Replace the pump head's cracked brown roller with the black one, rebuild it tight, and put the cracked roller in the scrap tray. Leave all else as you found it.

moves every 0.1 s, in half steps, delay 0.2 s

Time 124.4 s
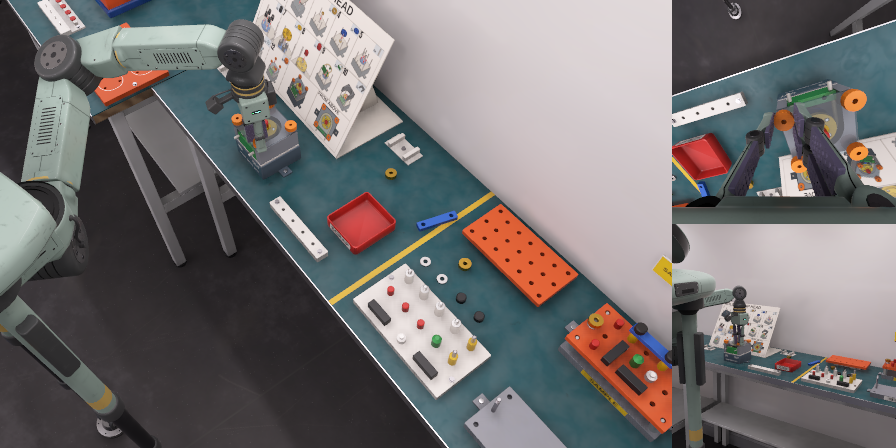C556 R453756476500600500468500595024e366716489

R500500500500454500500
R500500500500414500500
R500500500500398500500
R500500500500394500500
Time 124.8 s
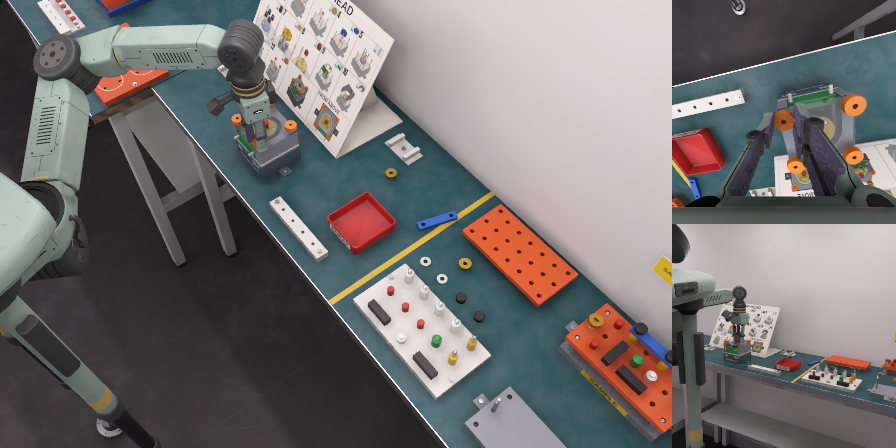C556 R453756476500600500454500589023e366715489

R500500500500394500500
R500500500500392500500
R500500500500394500500e497484494
R500498500500392500500
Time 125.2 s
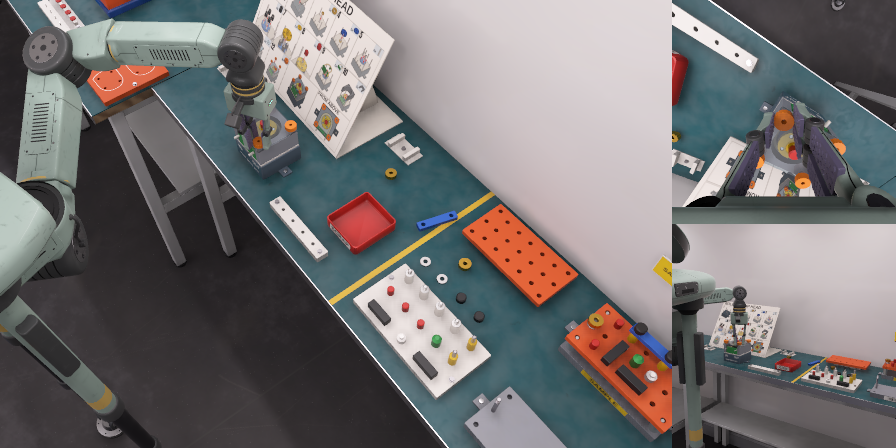C556 R453756476500600500404500529023e364708486

R500498500500392500500e500504502
R500498500500392500500
R502498500498394500500e505508503
R502498500500392500500
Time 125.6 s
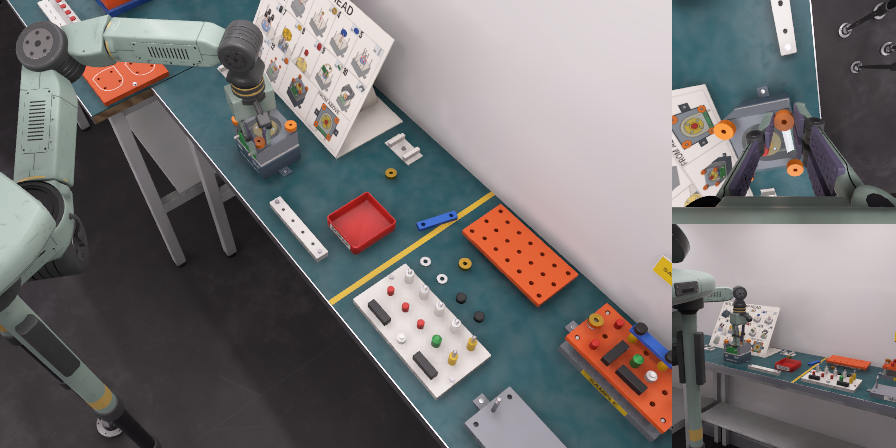C556 R453756476500600500413500450023e364705485

R502498500500394500500e500500500
R500498500500392500500e500502500
R502498500500394500500e500504502
R502496500500392500500e500500500
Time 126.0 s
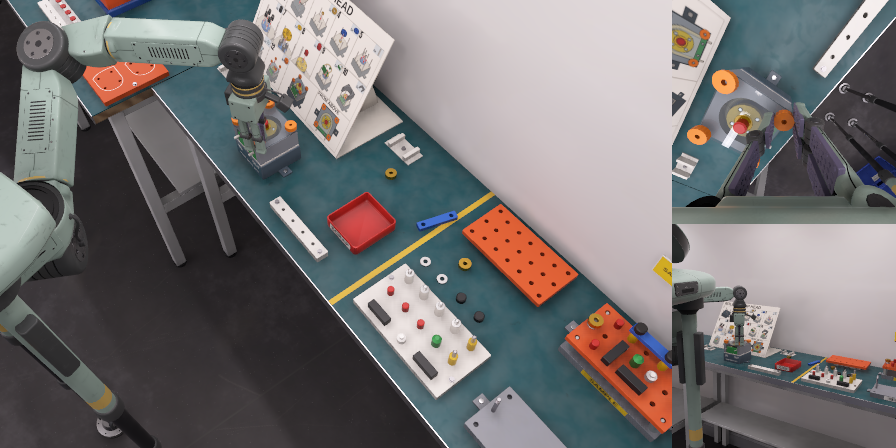C556 R453756476500600500477500403023e364705485

R502496500500394500500e500504502
R500496500500392500500e500500500
R500496500500394500500e499488496
R500496502500394500500e500496498
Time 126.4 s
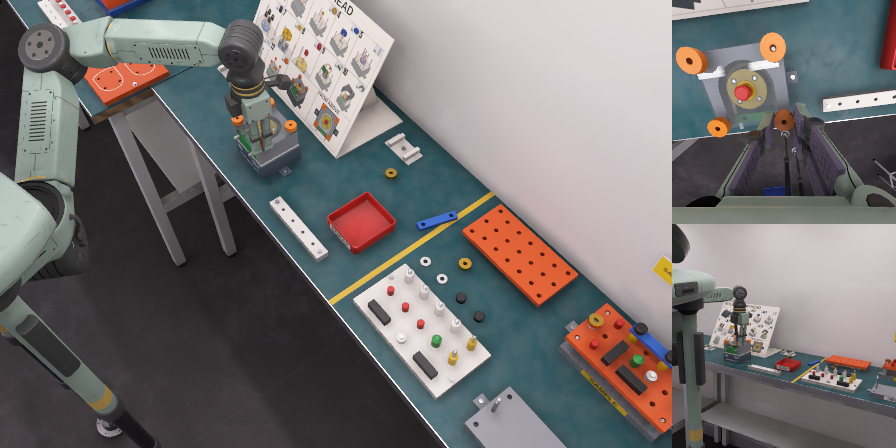C556 R453756476500600500556500417023e364706486

R500496502500392500500e500498498
R500496500500394500500e502504502
R500500500500396500500e502498500
R500500500500394500500e502502502
